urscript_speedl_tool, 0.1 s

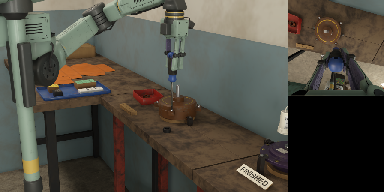R 98 263 1275, -1 100 -1, 61 0 -79, 31. Base. Camera 1282, 0 28 96, 100 0 0

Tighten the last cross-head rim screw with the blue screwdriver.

speedl(in_tool([-0.002, 0.006, 0.000, 0.03, 0.03, 2.20]), a=5)
rq_move(209)
set_base([0.000, 0.000, 0.00])
